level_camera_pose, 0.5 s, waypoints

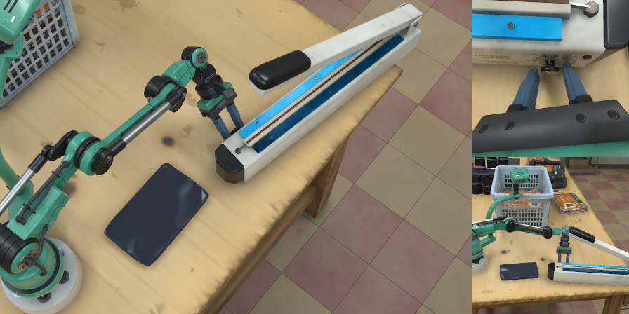R -17 1208 634, 40 79 -47, -62 -14 -77, 31. Camera 1244, -1 91 43, 100 1 0
R496802408540579453438486423031

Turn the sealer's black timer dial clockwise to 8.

R496802409543579456436492424014
